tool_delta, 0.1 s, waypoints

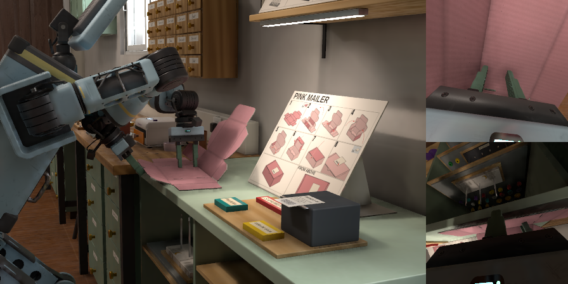R -222 345 1673, 59 79 16, -27 0 96, 0. L -82 346 1796, 5 98 -17, -97 0 -26, 40. Base. Camera 362, 0 15 99, 100 0 0

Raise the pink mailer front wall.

R453492496500499500500 L497500516500501499501 B500500500
